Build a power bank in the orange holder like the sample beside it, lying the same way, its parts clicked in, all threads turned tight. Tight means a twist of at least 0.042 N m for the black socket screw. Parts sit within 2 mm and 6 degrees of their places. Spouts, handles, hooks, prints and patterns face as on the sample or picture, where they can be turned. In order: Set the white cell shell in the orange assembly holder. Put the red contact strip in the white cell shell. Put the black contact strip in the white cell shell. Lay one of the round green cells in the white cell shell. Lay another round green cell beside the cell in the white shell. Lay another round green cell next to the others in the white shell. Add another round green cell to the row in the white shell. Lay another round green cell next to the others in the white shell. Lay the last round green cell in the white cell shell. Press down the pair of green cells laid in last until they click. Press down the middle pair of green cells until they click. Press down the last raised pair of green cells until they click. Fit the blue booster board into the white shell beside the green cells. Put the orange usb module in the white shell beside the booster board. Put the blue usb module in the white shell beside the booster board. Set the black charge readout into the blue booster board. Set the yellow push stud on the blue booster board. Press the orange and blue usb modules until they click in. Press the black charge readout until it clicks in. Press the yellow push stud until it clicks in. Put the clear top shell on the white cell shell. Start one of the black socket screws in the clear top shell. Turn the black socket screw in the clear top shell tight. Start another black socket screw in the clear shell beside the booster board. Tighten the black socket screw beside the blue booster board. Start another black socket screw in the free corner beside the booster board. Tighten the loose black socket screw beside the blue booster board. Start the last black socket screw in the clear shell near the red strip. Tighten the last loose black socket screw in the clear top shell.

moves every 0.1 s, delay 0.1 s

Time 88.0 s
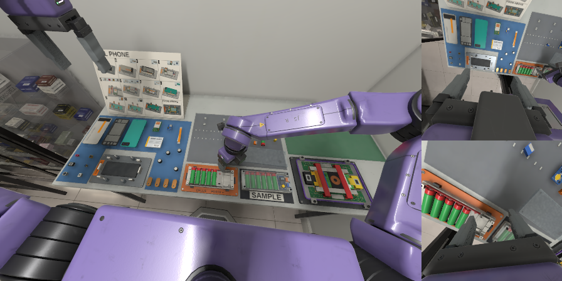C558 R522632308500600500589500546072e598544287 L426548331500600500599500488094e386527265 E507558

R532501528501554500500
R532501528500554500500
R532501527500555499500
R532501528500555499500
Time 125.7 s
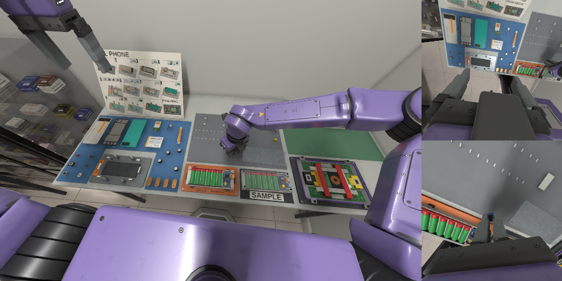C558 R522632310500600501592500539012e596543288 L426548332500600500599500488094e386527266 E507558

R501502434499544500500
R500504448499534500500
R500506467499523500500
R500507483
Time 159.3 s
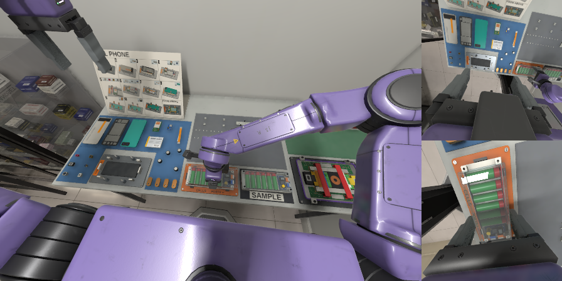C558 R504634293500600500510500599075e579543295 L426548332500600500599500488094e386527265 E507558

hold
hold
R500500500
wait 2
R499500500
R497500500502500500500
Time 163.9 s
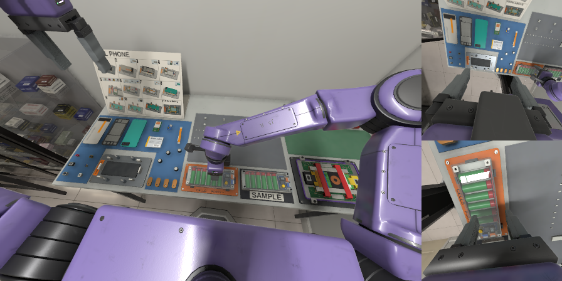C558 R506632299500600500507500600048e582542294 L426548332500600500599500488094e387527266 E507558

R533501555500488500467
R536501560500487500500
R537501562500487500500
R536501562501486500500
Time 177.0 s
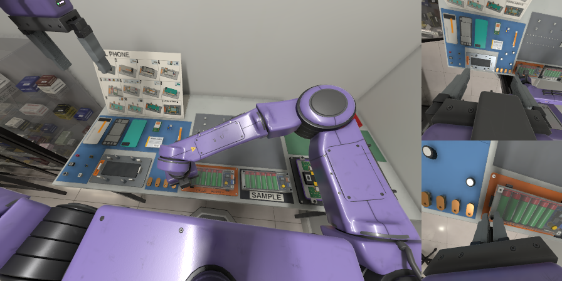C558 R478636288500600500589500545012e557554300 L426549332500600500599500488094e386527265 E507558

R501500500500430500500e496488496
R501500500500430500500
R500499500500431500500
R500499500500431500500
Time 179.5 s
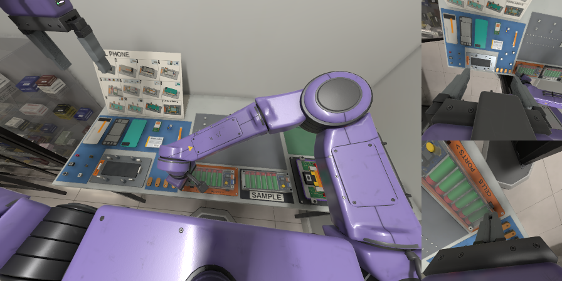C558 R478636288500600500442500419005e554546297 L426548332500600500599500488094e386527265 E507558

R501500500500566500500e500500500
R500500500500569500500
R500500500500569500500
R500500500500569500500
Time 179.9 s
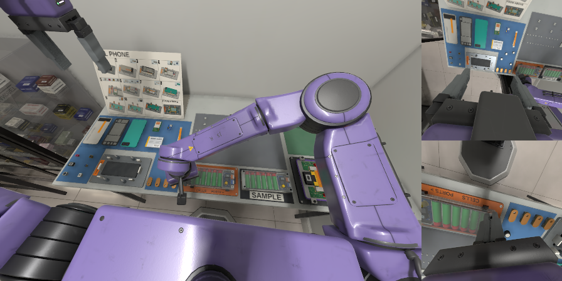C558 R478636288500600500401500487005e554546298 L426548332500600500599500488094e386527265 E507558

R500500500500569500500
R500500500500569500500
R499500500500570500500
R499500500500570501500
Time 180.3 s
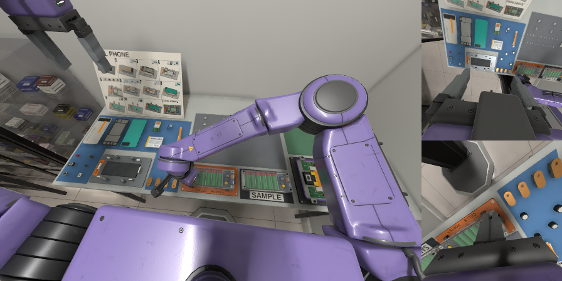C558 R478636288500600500426500567005e554548298 L426548332500600500599500488094e386527265 E507558

R499500500500569501500e502503501
R499500500501569501500
R499500500500569500500
R499500500500569500500
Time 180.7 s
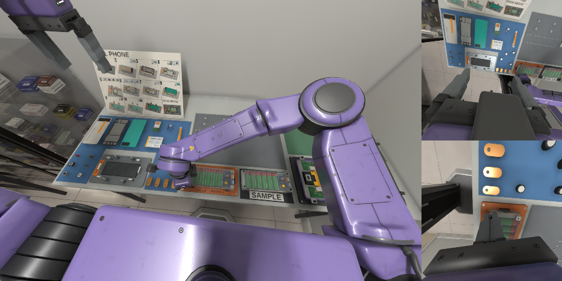C558 R478636288500600500504500600005e555550299 L426548332500600500599500488094e386527266 E507558

R499500500500569500500
R499500500500569500500
R499500500500569500500
R500500500500569500500
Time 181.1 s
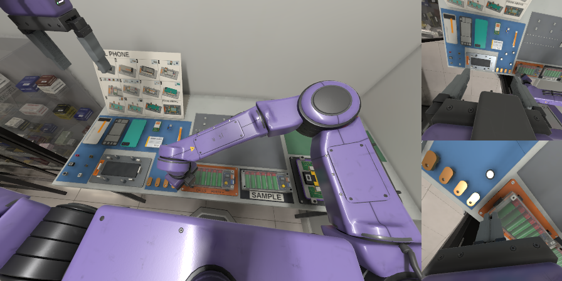C558 R478636288500600500572500570005e556552300 L426548332500600500599500488094e386527266 E507558

R500500500501570500500
R500500500501570500500
R500500500500569500500e502508502
R500500500500569500500
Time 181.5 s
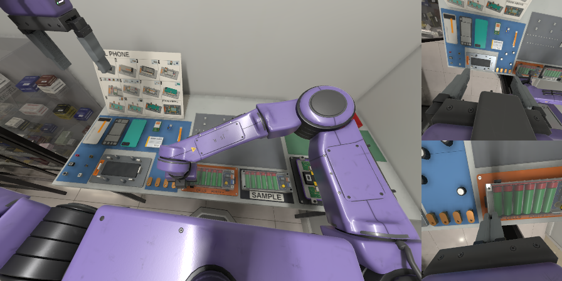C558 R478636288500600500598500479005e557556301 L426548332500600500599500488094e386527266 E507558

R500500500500569500500
R500500500500568500500
R500500500500562500500
R500500500500553501500
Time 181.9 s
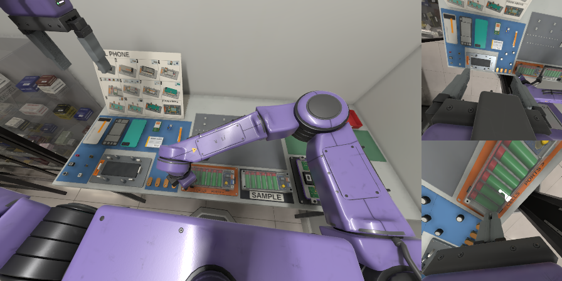C558 R478636288500600500549500413005e558560302 L426548332500600500599500488094e386527266 E507558

R500500500500534501500
hold
hold
hold
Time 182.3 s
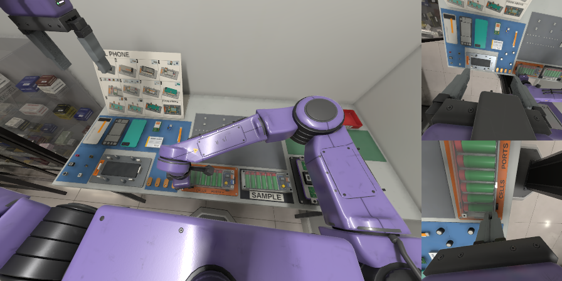C558 R478636288500600500512500401005e559562302 L426548332500600500599500488094e386527265 E507558

R500500500500486500510
R500500500500469500507
R500500500500451500500
R500500500500440500500
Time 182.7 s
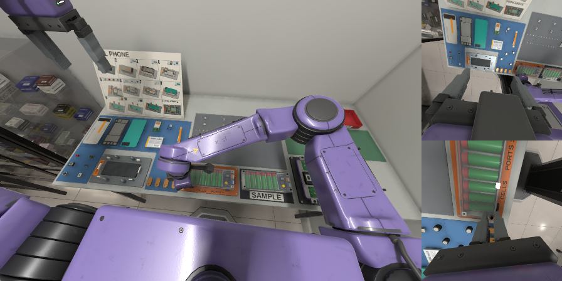C558 R478636288500600500534500406012e558561302 L426548332500600500599500488094e386527265 E507558

R500500500500434499500e496484497
R500499500500431500500
R500500500500430500500
R500500500500430500500
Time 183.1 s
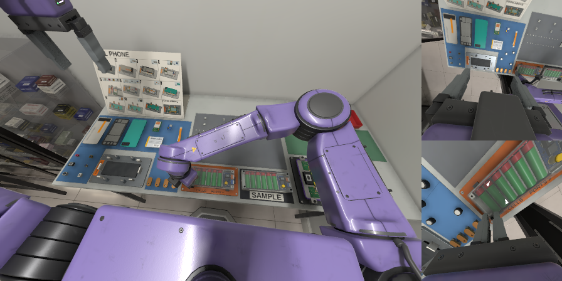C558 R478636288500600500592500461012e557555301 L426548332500600500599500488094e386527265 E507558

R500500500500431500500
R500499500500431500500
R501500500500431500500
R501500500500431500500
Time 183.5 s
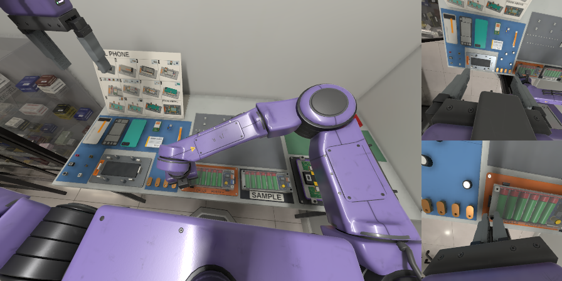C558 R478636288500600500589500545012e556552300 L426548332500600500599500488094e386527265 E507558

R501500499500431500500
R500499500500431500500
R500500500500431500500
R500500500500431500500
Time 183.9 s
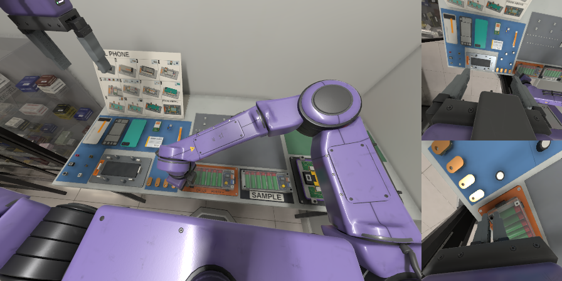C558 R478636288500600500523500597012e555550299 L426548332500600500599500488094e386527265 E507558

R500500500500430500500e497492497
R500500500500430500500
R500500500500431500500
R500500500500431500500
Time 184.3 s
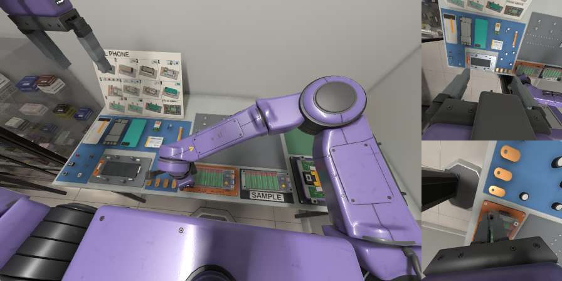C558 R478636288500600500440500580012e554548298 L426548332500600500599500488094e386527265 E507558

R500500500500431500500
R500500500500431500500
R500500500500431500500
R500499500500430499500
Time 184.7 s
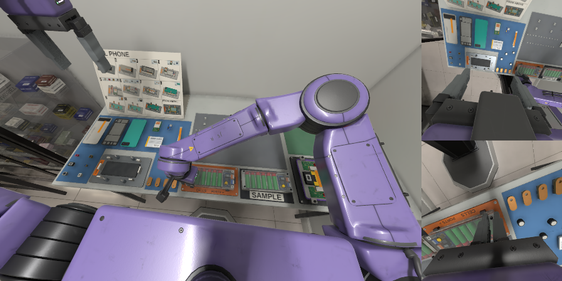C558 R478636288500600500400500507012e554547298 L426548332500600500599500488094e386527265 E507558

R500499500500430499500
R500500500500432500500e497494498
R500500500500438500500
R501500500500448500500
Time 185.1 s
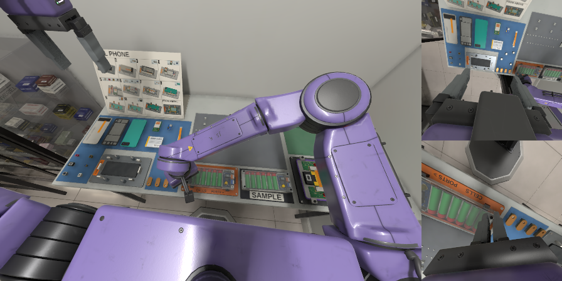C558 R478636288500600500423500436012e554546297 L426548332500600500599500488094e386527265 E507558

R501500499500467500500
R500500500500484500500
R500500500
hold
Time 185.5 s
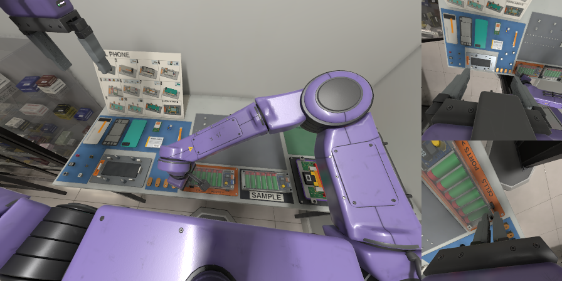C558 R478636288500600500463500407012e553545297 L426549332500600500599500488094e386527266 E507558

hold
R500500500500515500488
R500500500500531500500
R500500500500549500500
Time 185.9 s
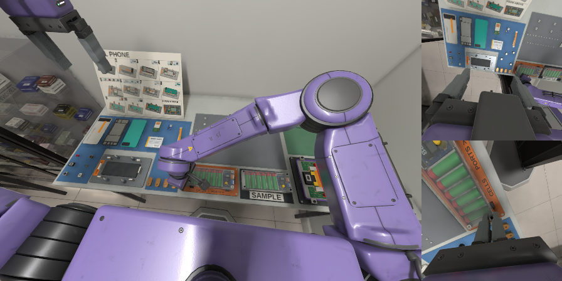C558 R478636288500600500454500411005e553545297 L426549332500600500599500488094e386527266 E507558

R500500500500560500500
R500500500500567500500
R500500500500569500500e500501500
R500500500500569500500
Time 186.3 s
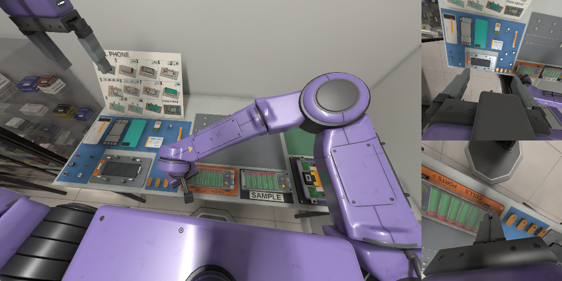C558 R478636288500600500406500466005e554546298 L426549332500600500599500488094e386527266 E507558

R500500500500569500500
R500500500500570500500
R500500500500570500500
R500500500500569501500
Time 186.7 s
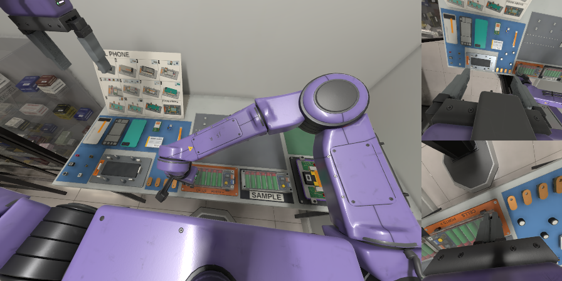C558 R478636288501600500413500550005e554547298 L426548332500600500599500488094e386527266 E507558

R500500500500569501500
R500500500500569500500
R500500500500569500500e500503501
R499500500500569500500
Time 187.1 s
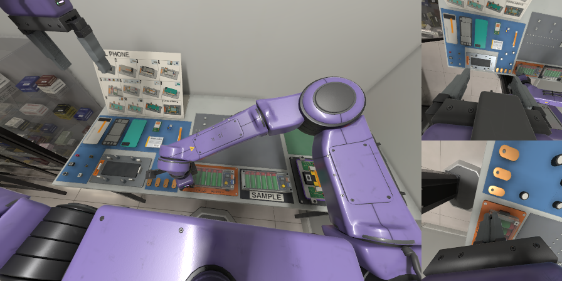C558 R478636288500600500482500598005e555550299 L426548332500600500599500488094e386527266 E507558

R499500500500569500500
R499500500500570500500
R500500500500570500500
R500500500501569500500
